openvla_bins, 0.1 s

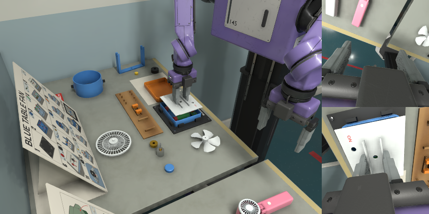R 76 -32 1004, 0 79 61, -89 27 -36, 32. L 302 70 664, 0 79 61, -63 -47 61, 94. Base. Camera 668, 0 -79 -61

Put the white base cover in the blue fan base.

128 128 129 128 128 128 0 128 128 128 128 128 128 255 128 128 128
